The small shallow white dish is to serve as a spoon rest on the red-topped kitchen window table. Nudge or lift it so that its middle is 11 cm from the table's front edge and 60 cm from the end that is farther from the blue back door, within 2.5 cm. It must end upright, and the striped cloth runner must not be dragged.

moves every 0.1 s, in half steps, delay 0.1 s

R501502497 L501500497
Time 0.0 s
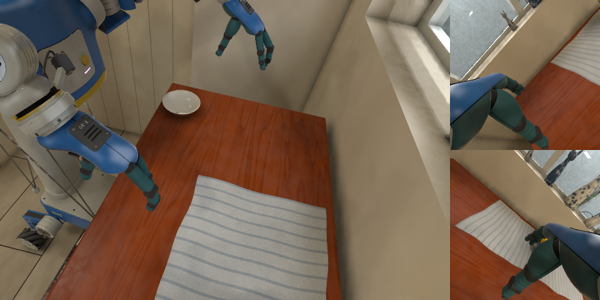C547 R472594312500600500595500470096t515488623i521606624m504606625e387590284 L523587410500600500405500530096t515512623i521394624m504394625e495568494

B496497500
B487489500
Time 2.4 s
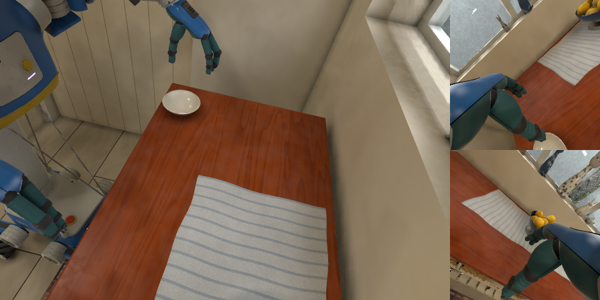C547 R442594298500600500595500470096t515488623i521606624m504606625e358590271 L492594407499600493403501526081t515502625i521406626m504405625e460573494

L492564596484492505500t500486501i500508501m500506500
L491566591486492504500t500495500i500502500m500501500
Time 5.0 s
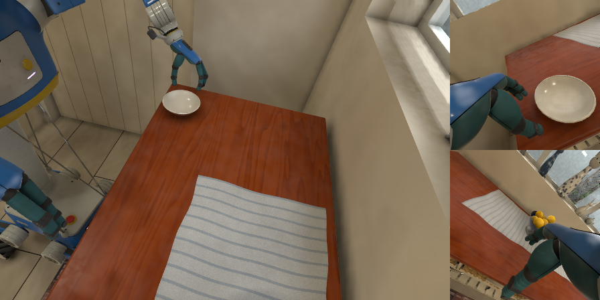C547 R442593299500600500595500470096t515488623i521606624m504606625e358590271 L487638445496594466401499511067t515495625i521412626m504412625e421570530

L498510457
L497502460
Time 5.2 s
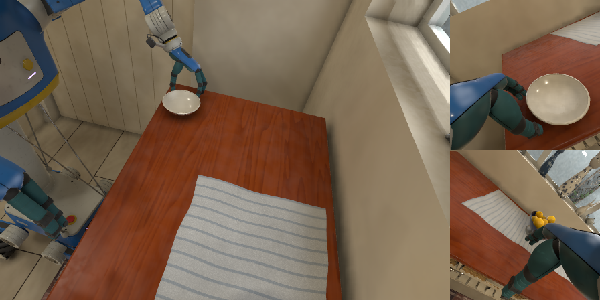C547 R442594299500600500595500470096t515488623i521606624m504606625e358590271 L486641440496594466401499511067t515495625i521412626m504412625e425575529

L496502454
L495502438t500499500i500501500m500501500
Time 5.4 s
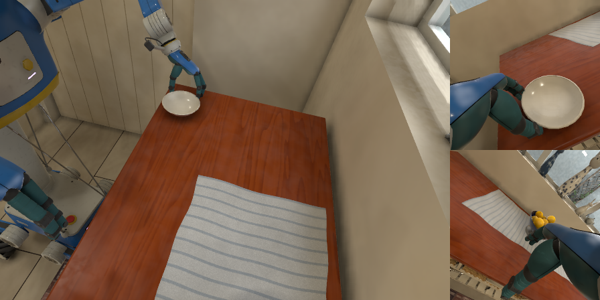C547 R442594299500600500595500470096t515488623i521606624m504606625e358590271 L486641436496594466401499511068t515495625i521412626m504412625e428578528

L496502419t500494500i500505500m500503500
L493504402t500489500i500507500m500504500
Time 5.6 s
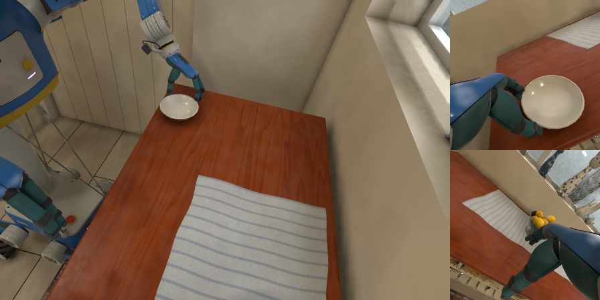C547 R442593299500600500595500470096t515488623i521606624m504606625e358590271 L485641431496594466401499511068t515495625i521412626m504412625e432583526

L491504391t501491500
L490502385i500505500m500504500
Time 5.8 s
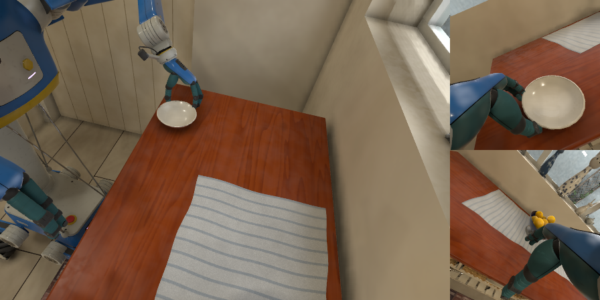C547 R442593299500600500595500470096t515488623i521606624m504606625e358590271 L484642421496594466401499511061t515490625i521415626m504414625e439591520

L490502385i500504500m500505500e575550407
L490502385e569542396
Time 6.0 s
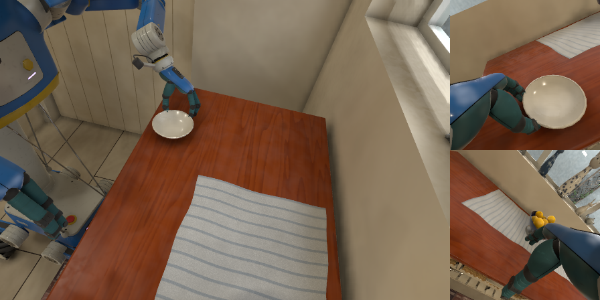C547 R442594299500600500595500470096t515488623i521606624m504606625e358590271 L483642410496594466401499511054t515486625i521418626m504416625e447599512

L489502388m500504500e559536393
L489502388t500499500i500502500e550534389
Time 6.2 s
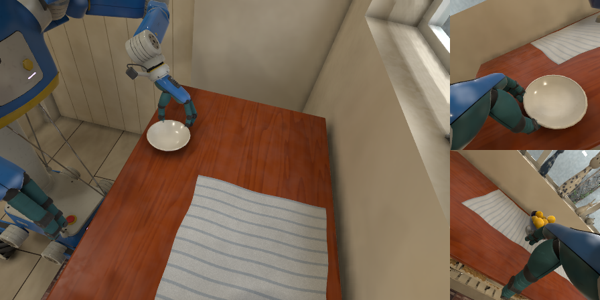C547 R442594299500600500595500470096t515488623i521606624m504606625e358590271 L482641398496594466401499511051t515486625i521420626m504420625e455603501

L489502388m500502500e542524387
L491502387m500502500e534518385
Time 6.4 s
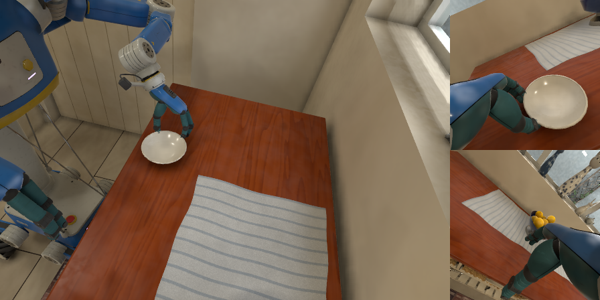C547 R442594299500600500595500470096t515488623i521606624m504606625e358590271 L480641387496594466401499511050t515485625i521421626m504421625e460607489

L489504388e526512387
L489504388i500502500
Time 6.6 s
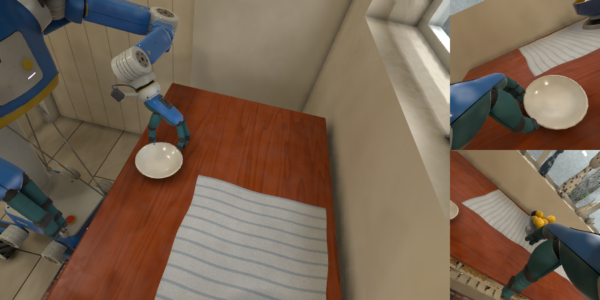C547 R442594299500600500595500470096t515488623i521606624m504606625e358590271 L479641376496594466401499511049t515485625i521421626m504422625e464609478

L490502390m500501500
L490502390
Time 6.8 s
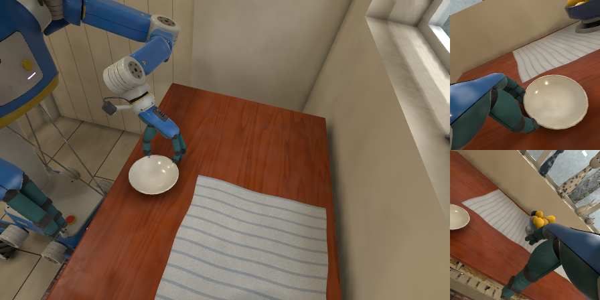C547 R442594299500600500595500470096t515488623i521606624m504606625e358590271 L478642364496594466401499511048t515485625i521422626m504423625e466610465

L489502388e496492388
L490502390e490486390
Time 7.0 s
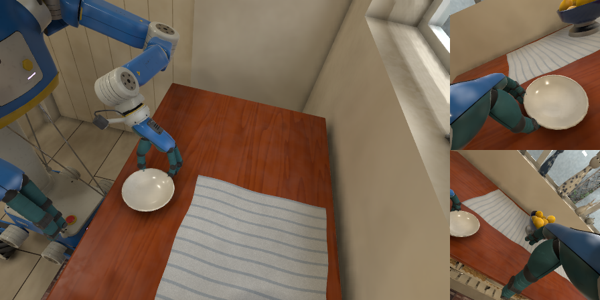C547 R442594299500600500595500470096t515488623i521606624m504606625e358590271 L477641353496594466401499511047t515485625i521422626m504424625e466610454

L491502391t500504500i500496500m500497500e483486396
L490504401t500499500i500501500m500501500e479486406
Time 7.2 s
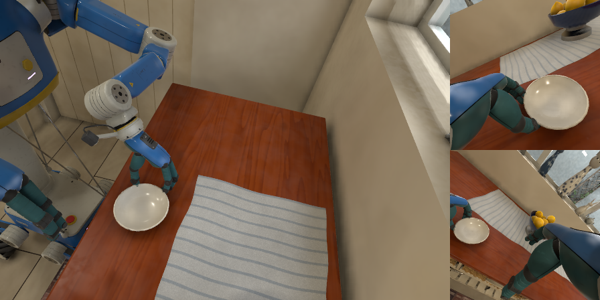C547 R442594299500600500595500470096t515488623i521606624m504606625e358590271 L475641341496594466401499511047t515485625i521423626m504424625e465609442

L493502414t500508500i500492500m500494500e476488417
L497502437i500492500m500490500
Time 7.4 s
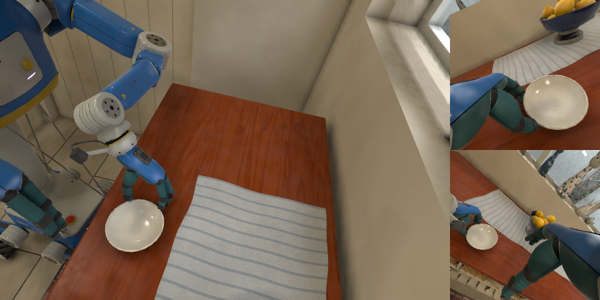C547 R442594298500600500595500470096t515488623i521606624m504606625e358590271 L474642330496594466401499511050t515487625i521421626m504422625e463607432

L498500457
L501502478
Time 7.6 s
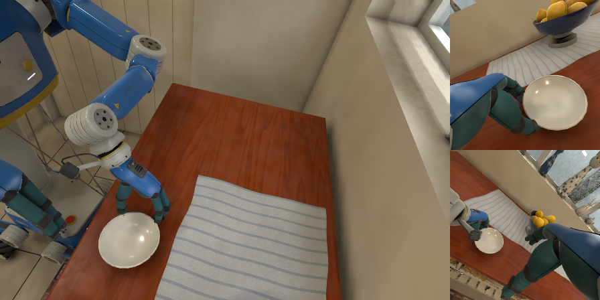C547 R442594298500600500595500470096t515488623i521606624m504606625e358590271 L473642323496594466401499511058t515491625i521416626m504419625e460607425

Lt500492500i500510500m500510500
Lt500496500i500504500m500503500
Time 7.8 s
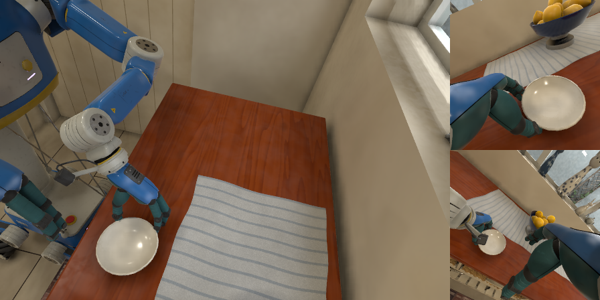C547 R442594298500600500595500470096t515488623i521606624m504606625e359590271 L473641320496594466401499511065t515493625i521413626m504413625e459606423

Lt501492500i500509500m500510500
hold
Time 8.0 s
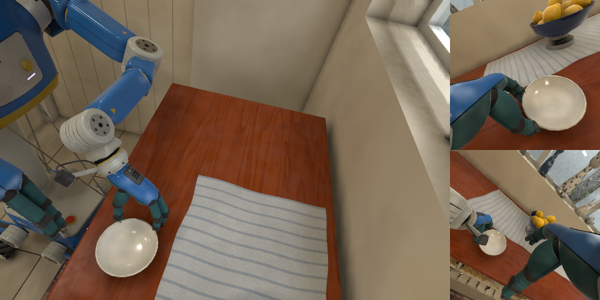C547 R442594299500600500595500470096t515488623i521606624m504606625e359590271 L473641320496594466401499511055t515489625i521419626m504419626e459606423

hold
L501502502
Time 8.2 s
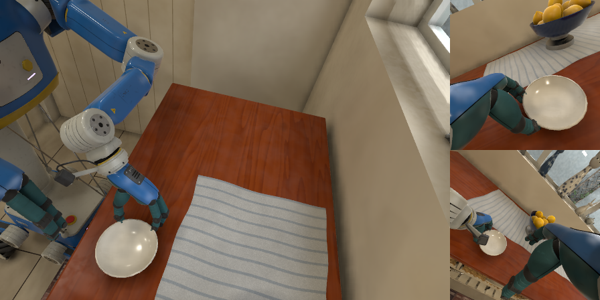C547 R442594299500600500595500470096t515488623i521606624m504606625e359590271 L473641320496594466401500511050t515487625i521421626m504422626e459606423

hold
L502502503
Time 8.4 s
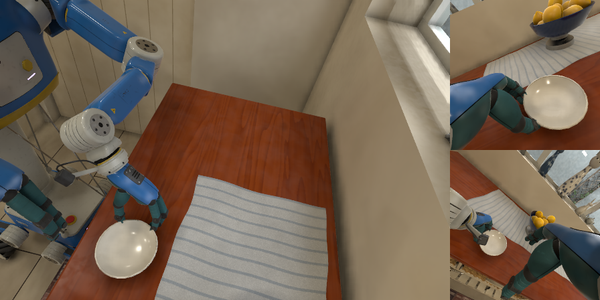C547 R442594299500600500595500470096t515488623i521606624m504606625e358590271 L473641320496594466401500511047t515486625i521422626m504424626e459607423

hold
hold
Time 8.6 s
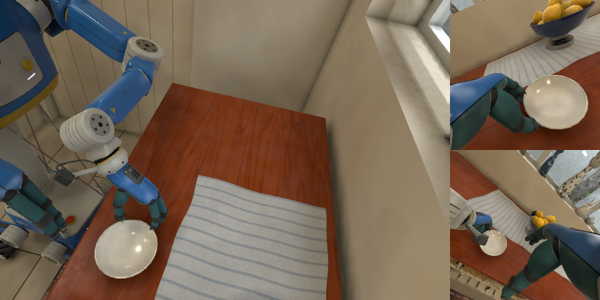C547 R442594299500600500595500470096t515488623i521606624m504606625e358590271 L473641320496594466401500511047t515485625i521423626m504424626e459607423

hold
L504500523t500502500i501498500m500497500
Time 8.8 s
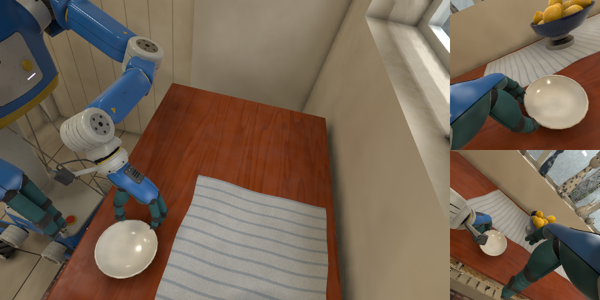C547 R442594299500600500595500470096t515488623i521606624m504606625e358590271 L473641320496594466401500511046t515485625i521423626m504424626e459607423

L507494547t500512501i501487501m500486501
L512480572t500523499i500476500m500476501
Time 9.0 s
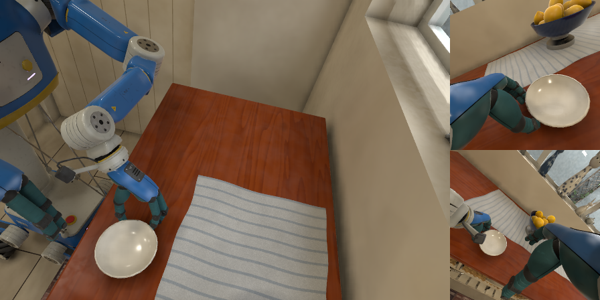C547 R442594298500600500595500470096t515488623i521606624m504606625e359590271 L473641323496594466401500511048t515486625i521422626m504423626e460607424

L511464582t500524498i500475498m500475500e528486570
L510448580t500517497m500482498e528474570
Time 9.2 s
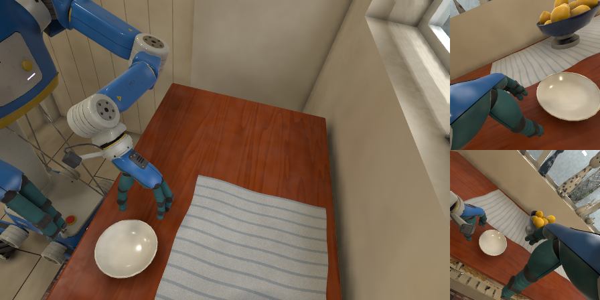C547 R442594298500600500595500470096t515488623i521606624m504606625e359590271 L474638330496594465401500511079t515500625i521405627m504407627e462607430

L510440571
L508444556m500496499
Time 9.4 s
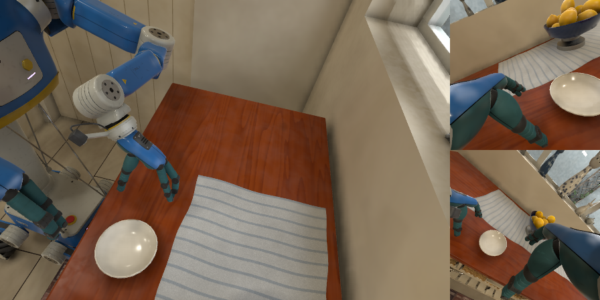C547 R442594299500600500595500470096t515488623i521606624m504606625e358589271 L475632338496594465401500511096t515511623i521396625m504396626e465605438

L506454538i500498499
L505472520
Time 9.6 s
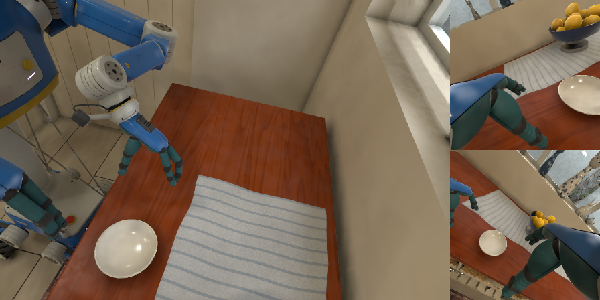C547 R442594299500600500595500470096t515488623i521606624m504606625e358590271 L475627344496594465401500511096t515512623i521396625m504394625e467603443

hold
hold
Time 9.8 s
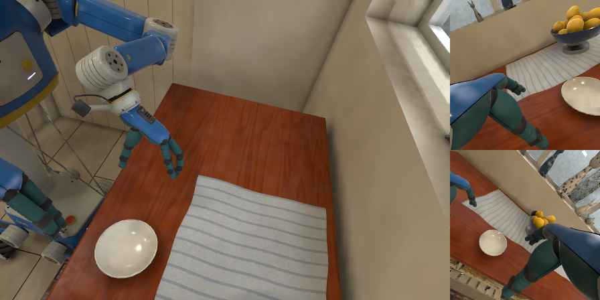C547 R442594299500600500595500470096t515488623i521606624m504606625e358590271 L475624345496594466401500511096t515512623i521398625m504394625e467601445

hold
hold
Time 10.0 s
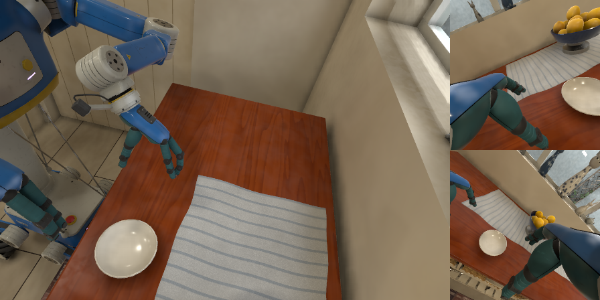C547 R442594299500600500595500470096t515488623i521606624m504606625e358590271 L475624345496594466401500511096t515512623i521398626m504394625e467601445

hold
hold
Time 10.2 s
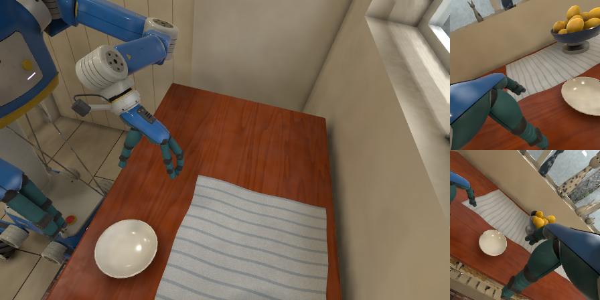C547 R442594299500600500595500470096t515488623i521606624m504606625e358590271 L475624345496594466401500511096t515512623i521398626m504394625e467601445

hold
hold
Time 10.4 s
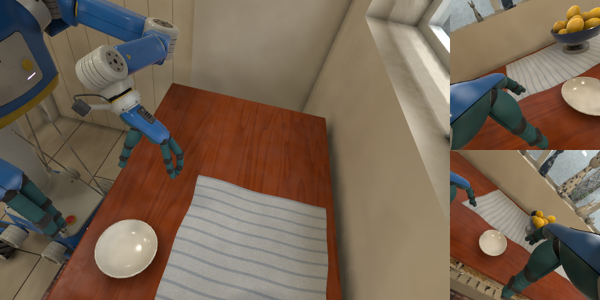C547 R442594299500600500595500470096t515488623i521606624m504606625e358590271 L475624345496594466401500511096t515512623i521398626m504394625e467601445

hold
hold
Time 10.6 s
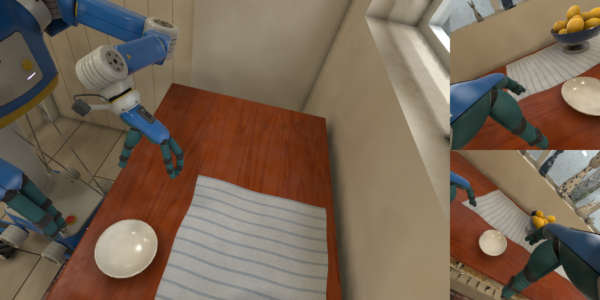C547 R442594299500600500595500470096t515488623i521606624m504606625e358590271 L475624345496594466401500511096t515512623i521398626m504394625e467601445

done
